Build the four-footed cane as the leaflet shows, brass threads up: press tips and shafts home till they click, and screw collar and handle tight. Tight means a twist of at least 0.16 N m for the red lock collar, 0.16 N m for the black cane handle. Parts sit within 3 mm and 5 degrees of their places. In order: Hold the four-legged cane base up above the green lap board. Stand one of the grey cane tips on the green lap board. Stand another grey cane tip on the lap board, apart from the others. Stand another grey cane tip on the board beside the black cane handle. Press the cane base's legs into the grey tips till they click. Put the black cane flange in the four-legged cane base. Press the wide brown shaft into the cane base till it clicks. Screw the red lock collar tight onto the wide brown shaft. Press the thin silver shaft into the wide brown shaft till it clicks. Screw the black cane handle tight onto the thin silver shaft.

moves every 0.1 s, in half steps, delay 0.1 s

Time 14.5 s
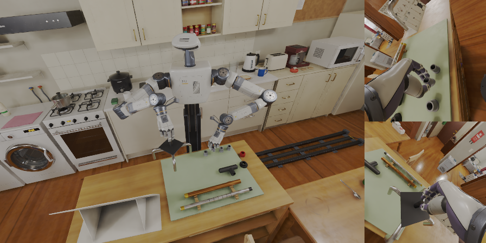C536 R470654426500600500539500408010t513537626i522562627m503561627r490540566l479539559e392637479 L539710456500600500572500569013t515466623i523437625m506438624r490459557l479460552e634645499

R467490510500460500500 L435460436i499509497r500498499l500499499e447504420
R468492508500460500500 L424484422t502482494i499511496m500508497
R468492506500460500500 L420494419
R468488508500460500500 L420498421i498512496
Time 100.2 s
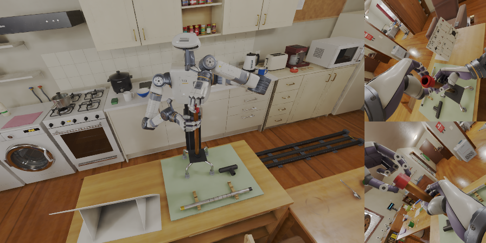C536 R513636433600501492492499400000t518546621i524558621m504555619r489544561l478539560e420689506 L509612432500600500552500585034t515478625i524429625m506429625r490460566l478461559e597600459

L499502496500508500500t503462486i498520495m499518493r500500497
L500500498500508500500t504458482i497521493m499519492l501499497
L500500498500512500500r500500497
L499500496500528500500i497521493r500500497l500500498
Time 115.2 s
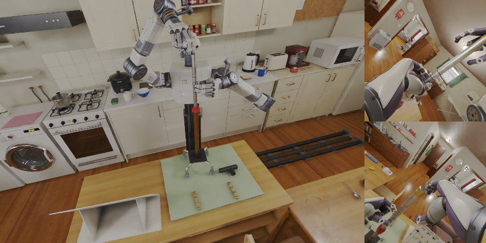C536 R502543425513595472538469413075t515502624i524592625m506592625r490540566l478539560e433568468 L510582432400496494494509599012t518465625i521437624m505439622r491460566l478461559e619639476

R537516518e502486511
R520528510e491500502
R506530499
R499528494 L497506493
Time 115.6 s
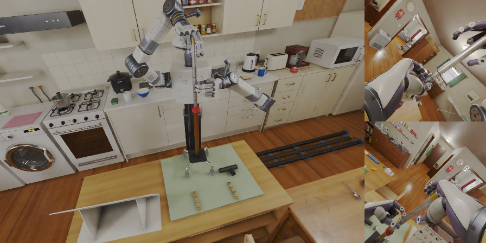C536 R510547429513595472538469413075t515502624i524592625m506592625r490540566l478539560e434565470 L510582433400496494494509599012t518465625i521437624m505439622r491460566l478461559e619639476

R498526491 L500506492
R502530492
R502536490 L502508492
R501542486 L500506488
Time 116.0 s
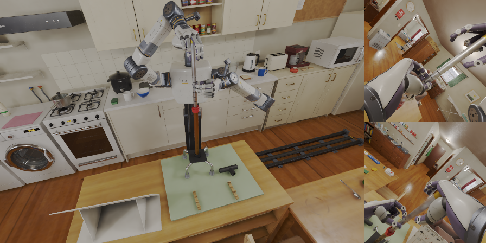C536 R509548429514595471537468413075t515502624i524592625m506592625r490540566l478539560e433567468 L510582433400496495494509599012t518465625i521437624m505439622r491460566l478461559e619639476

R499544484
hold
hold
hold
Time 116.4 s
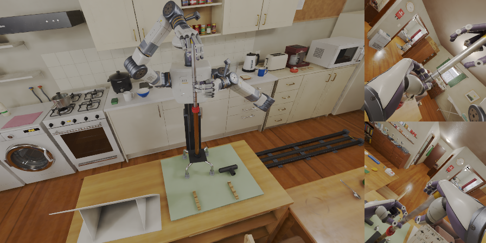C536 R509548429514595472537469413075t515502624i524592625m506592625r490540566l478539560e433567468 L509582433400496495494510599012t518466625i521437624m505439622r491460566l478461559e618639476

R500524488t500513500i500487500m500488500 L502506490t500482494i499508498m500507497
R498504491 L501504494t500499500i500501500m500501500
R489482492t500512500i500487500m500488500 L503502496t500502500i500498500m500498500
R473464493t500510500i500494500m500489500 L506500501t499504500i500496500m500496500
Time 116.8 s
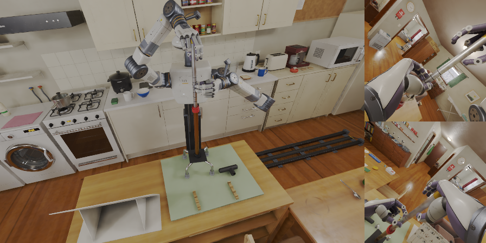C536 R509548428513596473538471412054t515512624i524580625m506582625r490540566l478539560e434567469 L510583432400496494494509599015t519467626i521436624m505438623r491460566l478461559e619639476

R442468486t500508500i500495500m500495500 L523498507t498514499i500488500m500488501
R418488480499500496500t500502500i500495500m500495500 L543502509498500498500t497518498i501486501m501485502
R417504477503502486500t500503500 L559516502498502487500t497513499i502491501m501490502
R432514482509502475500t500505499m500495499r500500499l501500499 L563530492501504476500t498505500i502498501m501497502
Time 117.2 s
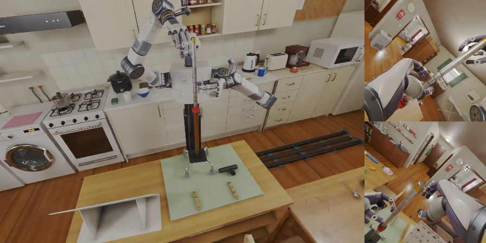C536 R496543425515595473537469412040t515519624i524574625m506574625r490540566l478539560e429567470 L516583433400497495494509599042t517481625i522424625m505425624r491460566l478461559e623638480

R461518492513502468500t500502500m500499500r500501500l501500500e444542495 L556538485500504467500t499499500
R483518503513502466500t501509499i499495500m500495499r500500499l500500499 L540542483499504465500
R492518509511504465500t500499500i500500501m500501500r500500501l500501500 L531544486500506461500
R492518511513504464500t500498500i500501500l500501500 L527546485500506461500
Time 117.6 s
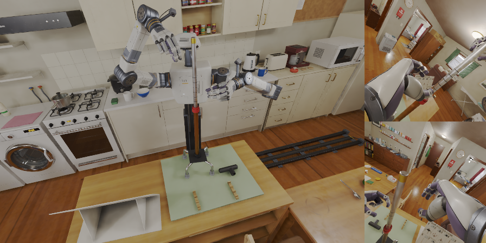C536 R490547425536591479528468409030t515525624i523570625m506570625r490540565l479539559e417575469 L526592430402520497499510599043t515483624i523424626m506425625r491460566l478461559e635629492

R492520509513504464500l500500501 L528544483500506461500
R492520509513502464500 L528546483500506459500
R492520509513502464500 L528546483498504459500
R494520509513504464500 L525546485498504461500
